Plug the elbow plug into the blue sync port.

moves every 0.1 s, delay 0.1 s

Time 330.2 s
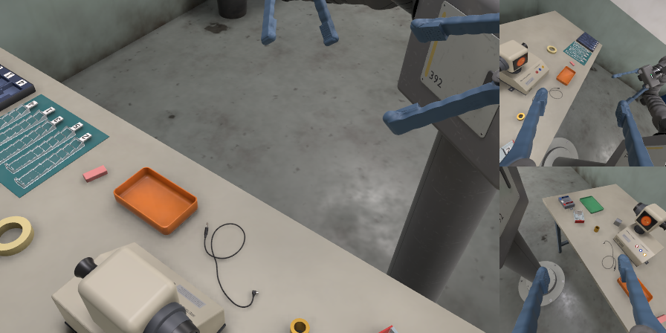C546 R524615443513568428414472457124e525632546 L546582371430554547535468588124e585609285

hold
Le510497495
Le525491488
Le540484483
Le550480481
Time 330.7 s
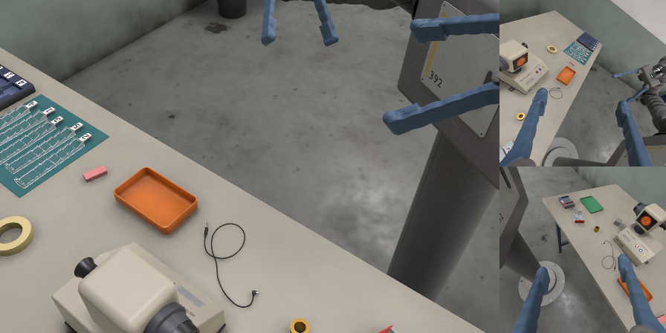C546 R524615443513568428414472457124e525632546 L546582371430555547535469588124e590607282

Le554477483
Le555476486
Le555476489
Le553476492
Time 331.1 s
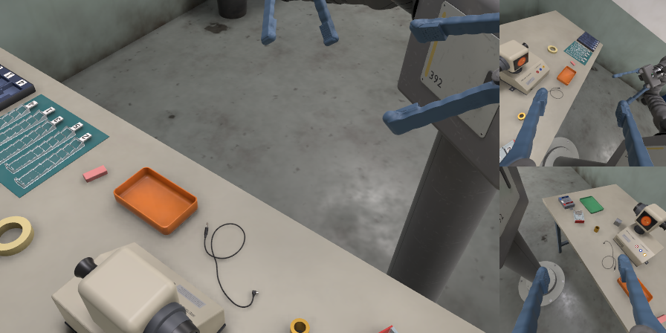C546 R524615443513568428414472457124e525632546 L546582371431555546535469589124e603601278

Le549476495
Le545477498
Le537481500
hold
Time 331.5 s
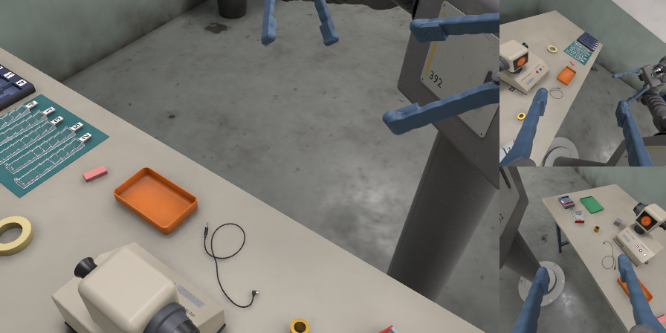C546 R524615443513568428414472457124e525632546 L546582371431555547535469588124e618593276

hold
hold
hold
hold
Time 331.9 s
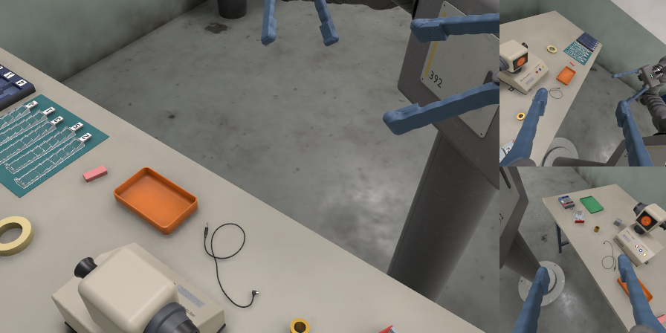C546 R524615443513568428414472457124e525632546 L546582371431554547535468588124e623590276

R499502497501499500460
R496512482503494498460
R493524464506489496460e467500467
R490534450509484494460e455504448
R489539443510482493460
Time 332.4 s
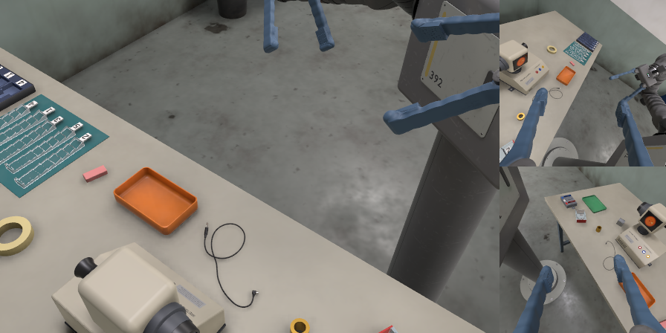C546 R523617439518570431416474453098e521631542 L547582371431554547535468588124e624590276

R489541441511481493466
R489541441511481494500
R490540443510480496500
R490539445509479498460
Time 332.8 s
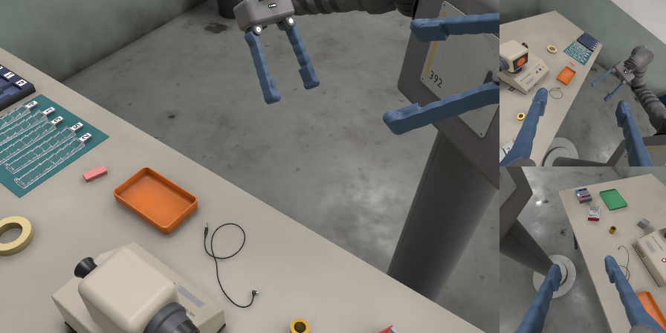C546 R520629421537574444425487435071e507633522 L546582371431555547535469588124e623590276

R491537450507477502474
R492536454505475505500
R494533459503472509500
R495531463501470513500
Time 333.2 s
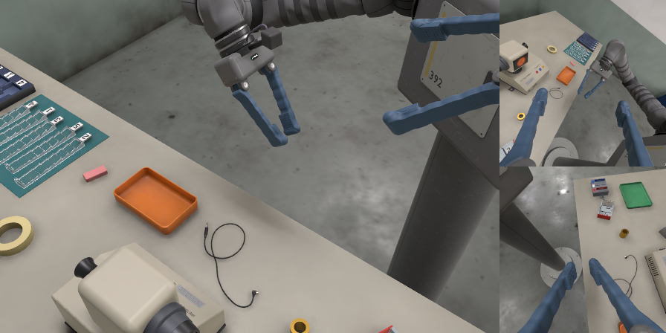C546 R516642404549579463447494416024e496629498 L546582371431555547535468588124e623590276

R495529466499468516500e488479449
R495528469498467517500
R496527471498466518500
R496527471497466518500
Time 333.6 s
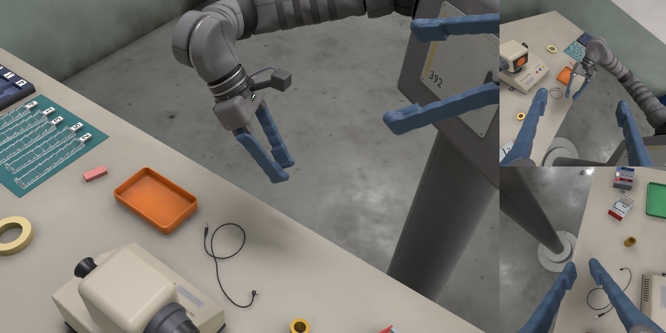C546 R515651394547585478475489404024e493624486 L546582371431555547535468588124e623590276

R495527471497466519500
R495527471497465518500
R495526471497465518500
R495526470497465518500
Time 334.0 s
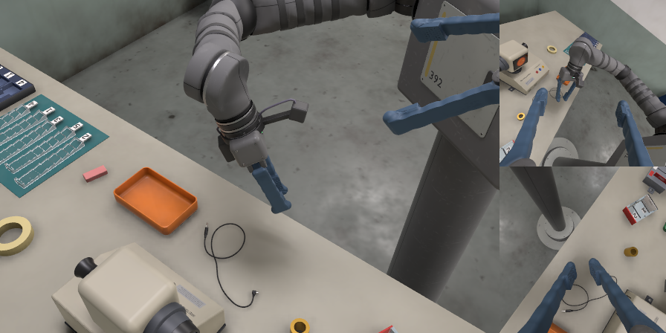C546 R514660384534594493519485403024e492615469 L546582371431554547535468588124e623590276

R494526470497465519500e506486459
R494526470497466518500
R493527471497466517500
R492528473497466515500
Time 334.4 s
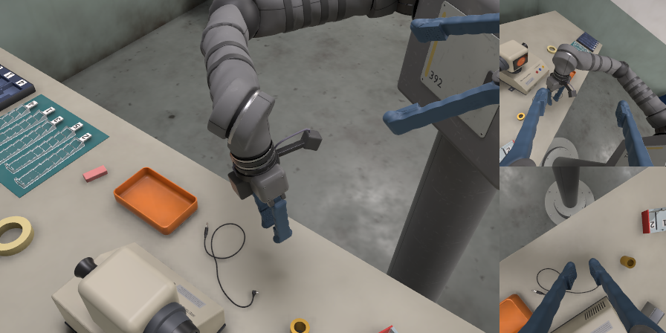C546 R512667376519598499552489415024e494611459 L546582371431554547535468588124e624590276

R490530476497467513500
R488531479497468511500
R487529483498472508500e505494484
R488527487498475505500e505472484
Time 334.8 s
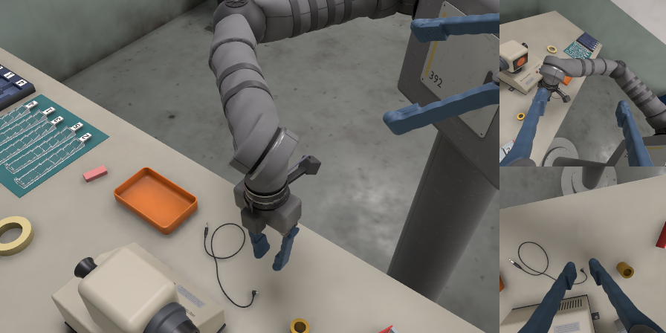C546 R509676368505600501580497440024e496610450 L546582371431554547535468588124e624590276

R488524490499479503500e509440478
R489517494499486502500e510437480
R491509498499493501500e508454487
hold
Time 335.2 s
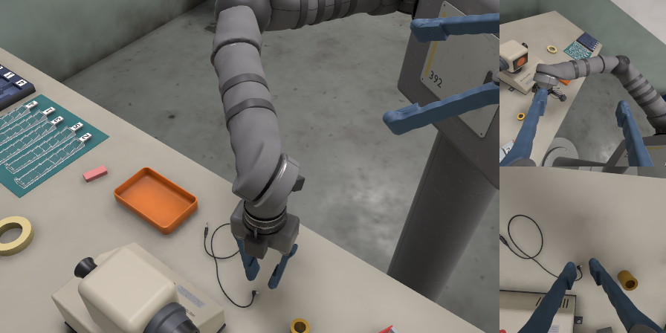C546 R506685364500600501593501462024e499594443 L547582371431554547535468588124e624590276

hold
R499500500
hold
hold
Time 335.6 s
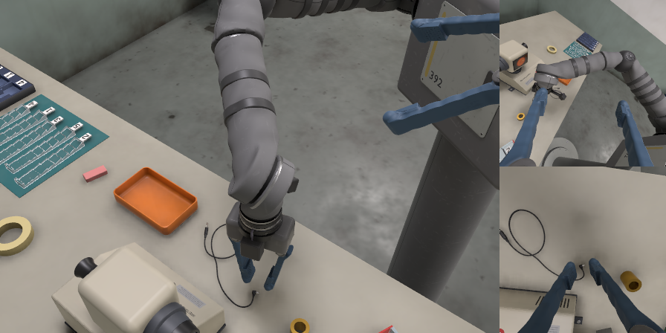C546 R505685364500600500593500463024e499592443 L546582371431554547535468588124e624590276

R500507499
R499516498
R499521498
R499521498
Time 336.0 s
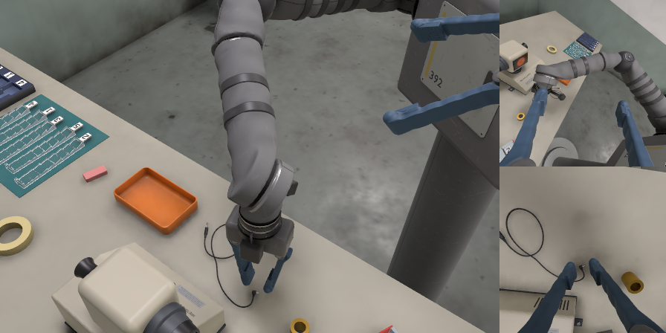C546 R504688364500600500593500463024e499593442 L546582371431554547535468588124e624590276

R500518499
R500514500
R500510500
hold
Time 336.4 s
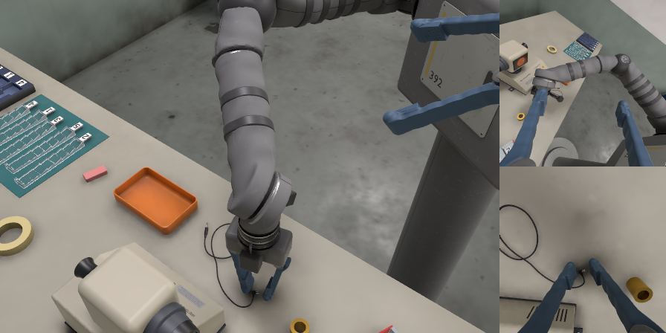C546 R504693364500600500593500463024e500597441 L546582371431554547535468588124e624590276

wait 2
R500504500500500500490
R500504500500500500490
R500504500500500500490
hold
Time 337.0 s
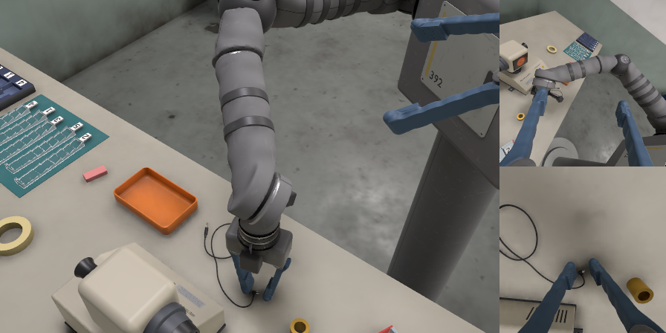C546 R504693363500600500593500463014e500597441 L546582371431554547535468588124e624590276

R500503500500500500495
hold
R500503500500501500495
hold
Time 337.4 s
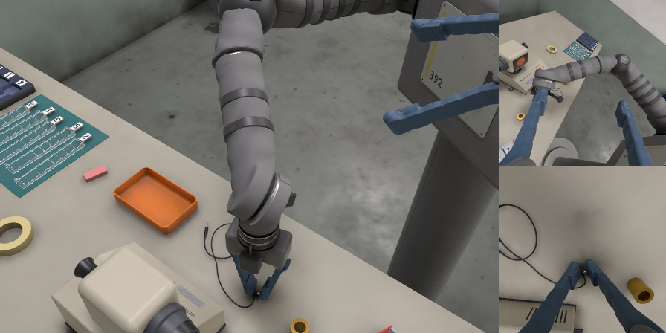C546 R504694363500600500593500463011e500597441 L546582371431554547535468588124e624590276

hold
hold
R501496501501506499500
R503490502501513498500
R503485503501520497500
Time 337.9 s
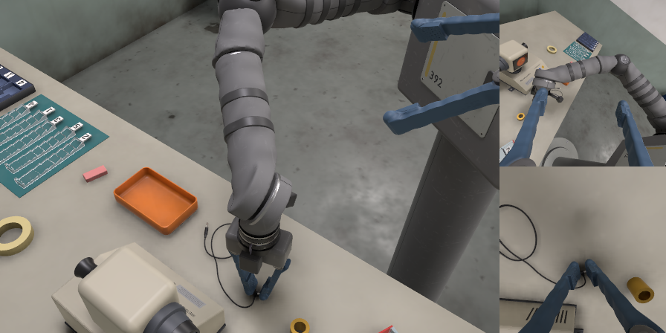C546 R504693363500600500592500462010e500597441 L546582371431554547535468588124e624590276

R504483503501524496500
R504484503502528494500
R503487502502526493500
hold
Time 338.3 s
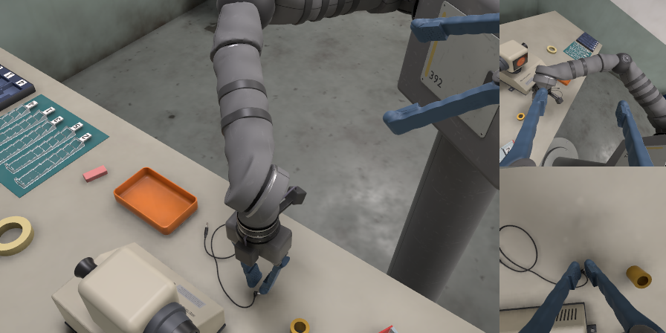C546 R505688364505600501578497438008e499595443 L546582371431554547535468588124e624590276

hold
hold
hold
hold
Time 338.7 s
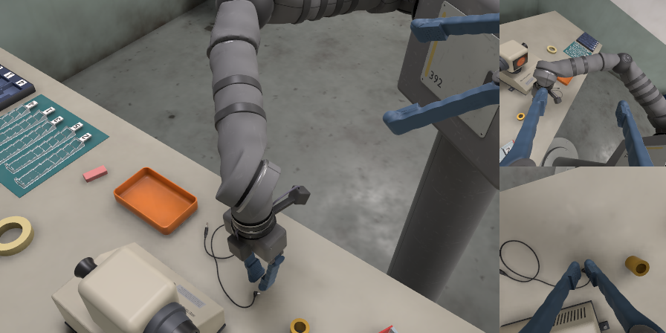C546 R506687365509600501571495429008e499596443 L546582371431554547535468588124e624590276

R499501499499492502513
R498502498499484503500
R497503497499478504500
R496503497499476505500
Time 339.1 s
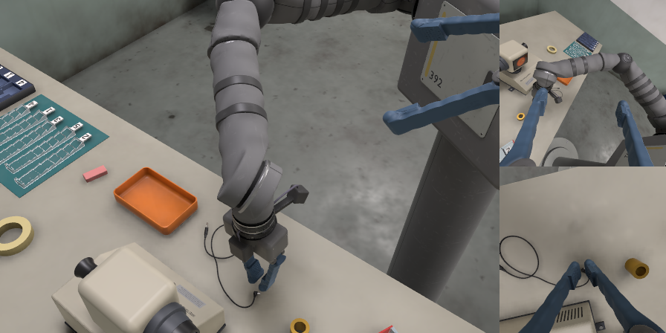C546 R505687364506600501579496439010e499595442 L546582371431554547535468588124e624590276

R496503497499477505500
R497503498499480504500
R499503498499482503500e512468486
R498502498499488503500e515460483
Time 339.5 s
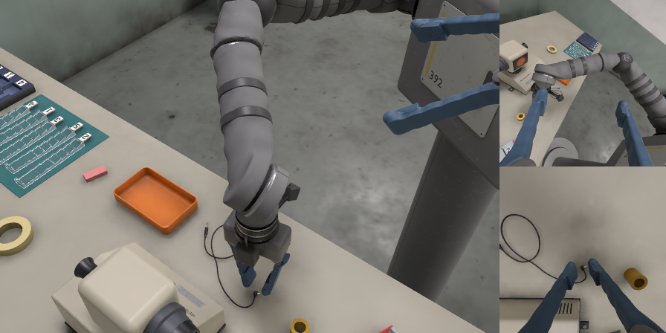C546 R504688363502600501590499456021e500594441 L546582371431554547535468588124e624590276

R497500499499493502500e514464486
hold
hold
hold
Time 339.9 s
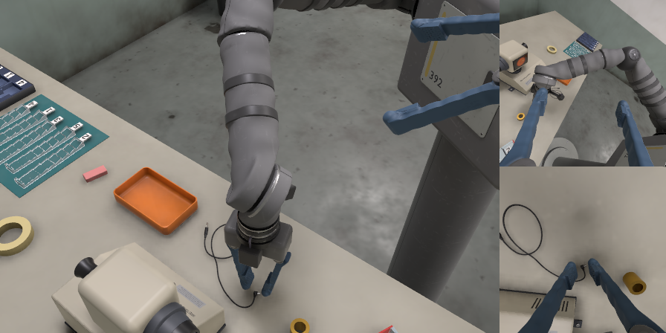C546 R504689363500600500593500464021e504584437 L546582371431554547535468588124e624590276

hold
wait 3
R502501500e498505502
Re497507503
hold
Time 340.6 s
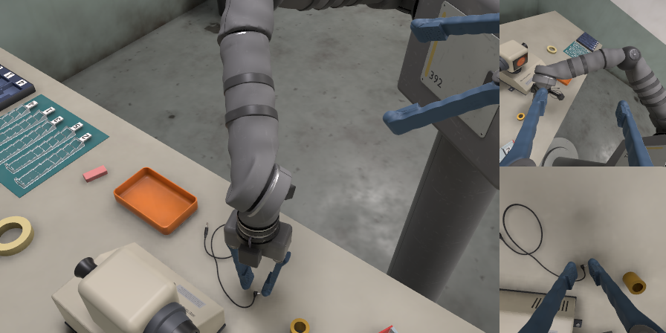C546 R504689363500600500593500464021e504584437 L546582371431554547535468588124e624590276

hold
hold
hold
R499504499500499500500e498507501
R499509499e497513501
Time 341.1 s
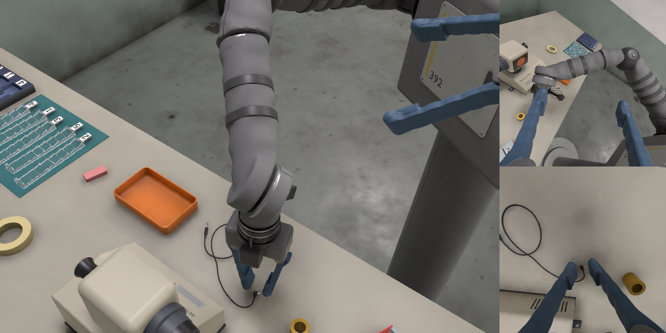C546 R504689363500600500593500464021e503586438 L546582371431554547535468588124e624590276

R499512499e498512499
R500513500e500507497
R501511500
R501510500
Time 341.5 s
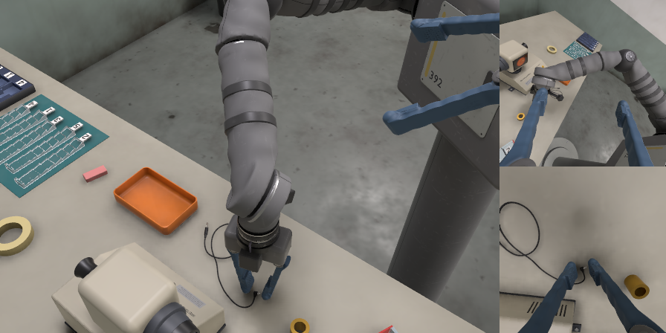C546 R504692363500600500594500465021e502589437 L546582371431554547535468588124e624590276

hold
hold
hold
R500503500500499500490
R500504500500499500490
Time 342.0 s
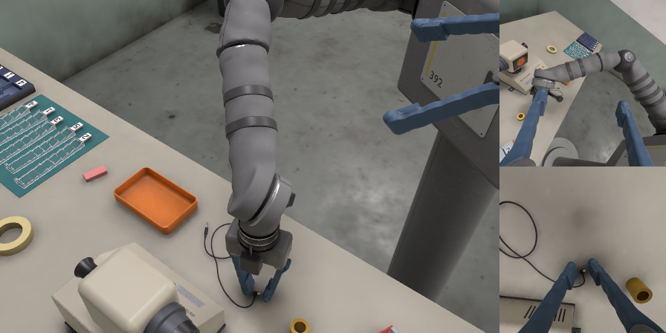C546 R504693363500600500594500465021e503589437 L546582371431554547535468588124e624590276

R500504500500499500490
hold
R500503500500500500500
R500503500500500500497
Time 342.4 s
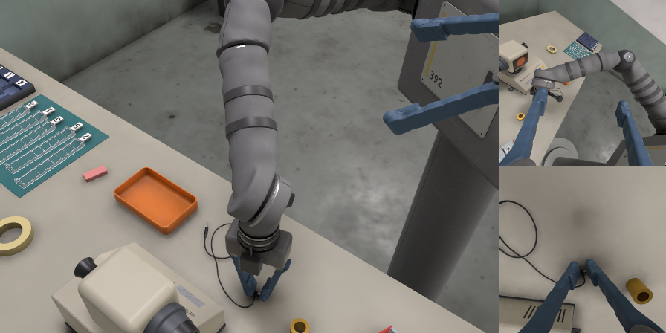C546 R504694363500600500594500466012e503589437 L547582371431554547535468588124e624590276

hold
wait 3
R502496500500507499500 L500500500500500500460
R503490501500513498500 L500500500500500500460
R504485502501520497496 L500500500500500500460
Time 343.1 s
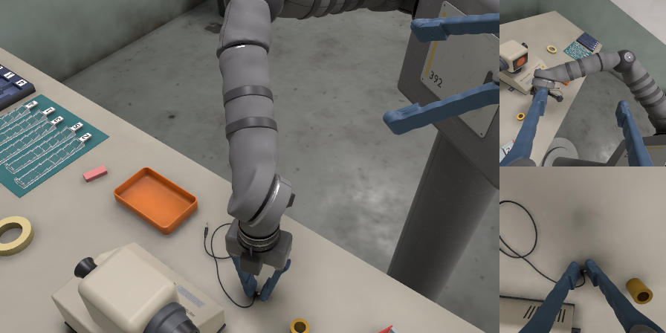C546 R504693363500600500593500463008e503589437 L546582371431554547535468588124e624590276

R504483503502525495500
R504484503502528493500 L500500500500500500460
R503487503502526493500 L500500500500500500460
R501492502501518495507 L500500500500500500460
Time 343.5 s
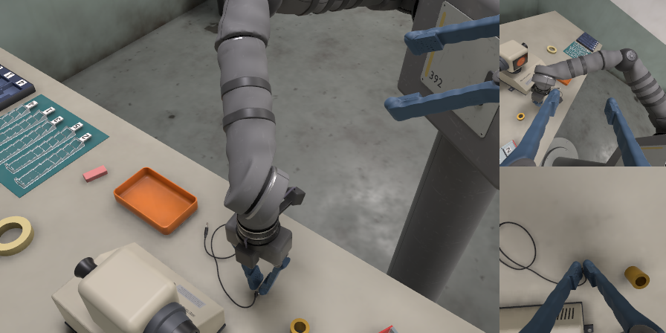C546 R506689364504600501582497443002e502588438 L547582371431554547535468588084e624590276

R501496501501510497500 L500500500500500500460
L500500500500500500480
hold
R500500500
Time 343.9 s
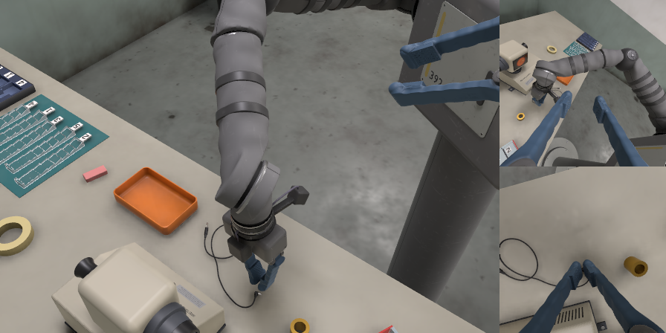C546 R506687364509600501572494431008e501588440 L547582371431554547535468588040e624590276

hold
R500500500500500500513
R499501500500495501500
R499502499499489502500
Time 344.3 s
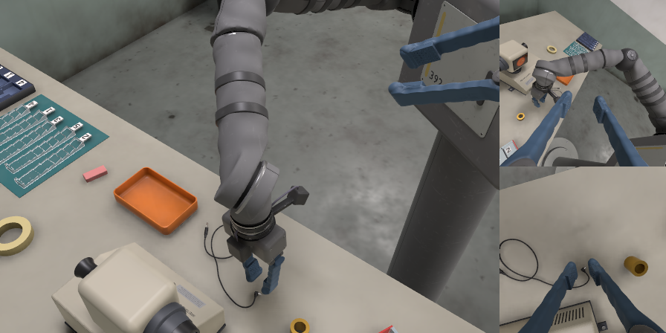C546 R506687364509600501572494431021e501588440 L546582371431554547535468588040e624590276

R498503498499483504500
R497504498499480505500
R497504497498479505500
R497504497498478505500
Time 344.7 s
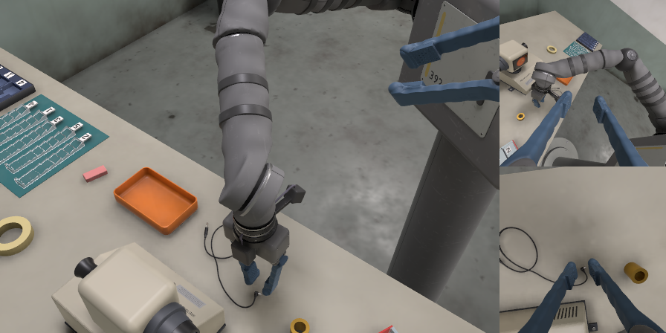C546 R505688364505600501583496444021e502587439 L546582371431554547535468588040e624590276

R497505498498481504500
R498507498499484504500
R499509499
R499511499500494501500
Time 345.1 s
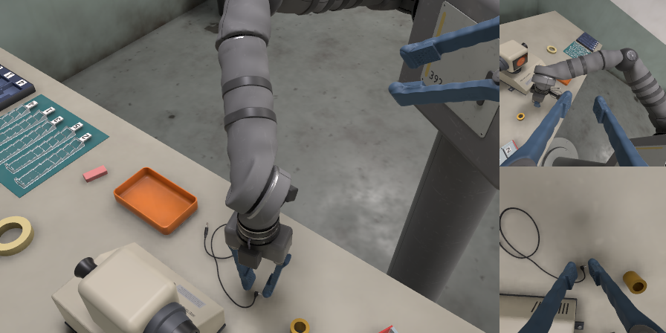C546 R504690363501600500592499462021e502587438 L546582371431554547535468588040e624590276

R499512500
R499512500
R500510500
hold
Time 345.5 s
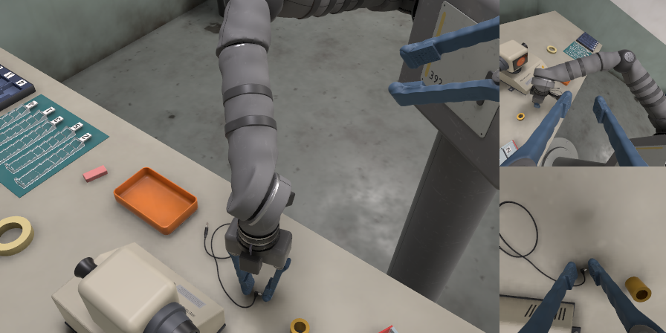C546 R504693363500600500594500465021e503590437 L546582371431554547535468588040e624590276

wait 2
R500503500500500500490
R500504500500500500490
R500504500500500500490
hold
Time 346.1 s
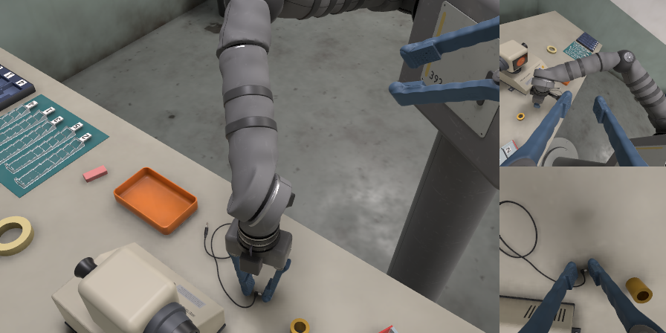C546 R504693363500600500594500465013e503590437 L547582371431554547535468588040e624590276

R501503500500500500497
hold
hold
hold
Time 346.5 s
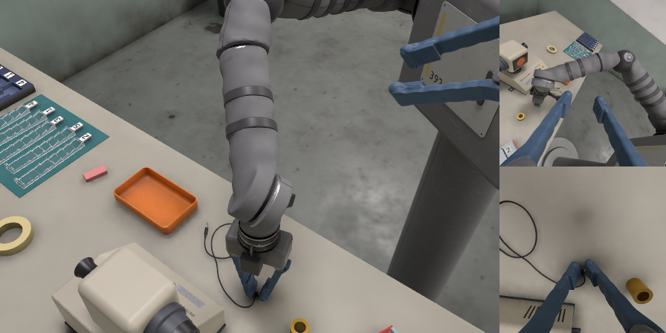C546 R504694363500600500594500465010e503590437 L547582371431554547535468588040e624590276

hold
R501502500500500500496
R501502500500500499508
R500502500500500499490
R501502500500500499505
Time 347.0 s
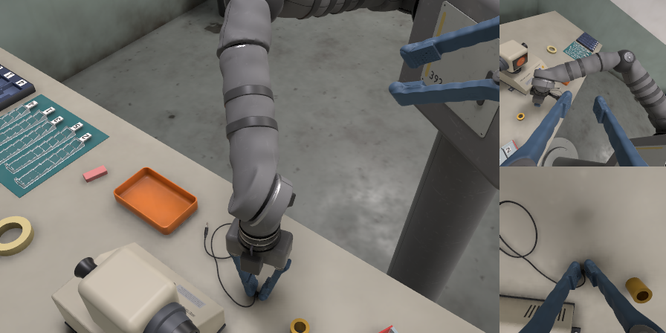C546 R504693363499600500594500465007e503589437 L547582371431554547535468588040e624590276

R501502500
R502502500
R502501500
R502500500
